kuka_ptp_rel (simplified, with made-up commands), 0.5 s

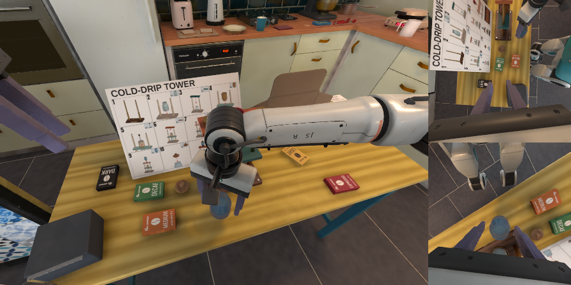R joints 92 10 -99 105 -90 81 -69, 355 23 80, 0 0 -100, 27 96 0, 83. L joints 134 82 -102 120 -65 102 -13, 342 336 294, 12 -17 -98, -83 -56 0, 38. Torso joints 332. Base. Head 8 46. Camera 150 11 522, 69 10 -72, 14 -99 0

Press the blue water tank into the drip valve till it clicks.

R: PTP_REL {A1 -2.24, A2 -0.39, A3 -2.11, A4 -0.81, A5 -2.66, A6 -1.89, A7 0.04}
